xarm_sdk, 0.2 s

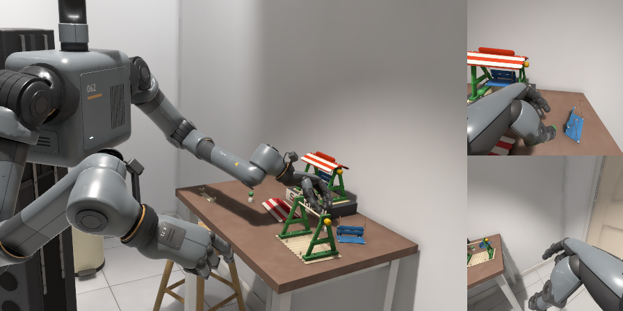R 469 -300 192, 5 64 -77, 100 -8 1, 50, tips 17 1 124, 28 92 125, 6 44 75, -13 40 67. L 654 290 75, 58 -33 -74, -49 -87 -1, 28, tips 17 -25 124, 26 -69 125, 6 -70 125, -13 -40 67. Base. Camera 666 -935 579, -22 93 -29, 97 24 5
right.set_servo_cartesian([468.9, -299.6, 191.9, 179.6, -40.0, 85.8])
right.set_gripper_position(442)
right.move_thumb(16.9, 1.4, 123.8)
right.move_index(27.7, 91.9, 125.2)
right.move_middle(5.6, 43.7, 74.9)
right.move_ring(-13.1, 40.2, 66.7)
left.set_servo_cartesian([654.4, 289.7, 75.3, -179.4, -41.9, -30.1])
left.set_gripper_position(251)
left.move_thumb(17.0, -24.5, 123.5)
left.move_index(25.5, -69.3, 124.9)
left.move_middle(5.6, -69.6, 124.7)
left.move_ring(-13.1, -40.5, 66.7)
base.move(0.0, 0.0, 0.0)

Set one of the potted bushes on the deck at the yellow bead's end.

right.set_servo_cartesian([469.0, -299.6, 191.8, 179.6, -40.0, 85.8])
right.set_gripper_position(444)
right.move_thumb(17.1, 1.4, 123.0)
right.move_index(27.6, 92.4, 125.6)
right.move_middle(5.6, 43.7, 75.0)
right.move_ring(-13.2, 40.2, 66.8)
left.set_servo_cartesian([655.9, 289.0, 72.3, -179.4, -41.9, -30.1])
left.set_gripper_position(257)
left.move_thumb(16.9, -24.6, 123.5)
left.move_index(25.4, -69.5, 124.9)
left.move_middle(5.6, -70.0, 124.3)
left.move_ring(-13.1, -40.4, 67.2)
